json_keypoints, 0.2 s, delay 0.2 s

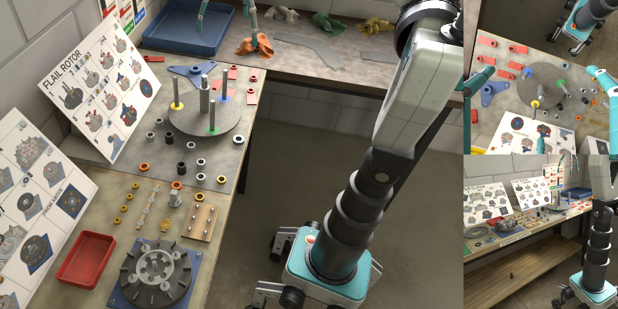R 507 -139 1140, 0 0 -100, 0 100 0, 175, tips 0 -96 200, 83 48 200, -83 48 200. Base. Camera 158 741 1624, 24 -64 -73, -92 -40 5
{"arm": {"points": [507.7, -138.8, 1260.0, 507.2, -236.0, 1139.9, 507.2, -41.1, 1140.1], "thumb": [0.0, -96.2, 199.6], "index": [83.2, 47.9, 199.6], "middle": [-83.2, 47.9, 199.6]}, "base": [0.0, 0.0, 0.000]}

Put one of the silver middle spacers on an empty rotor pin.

{"arm": {"points": [505.8, -139.1, 1261.1, 505.6, -236.4, 1141.0, 505.6, -41.5, 1141.2]}, "base": [40.5, 3.0, -0.019]}
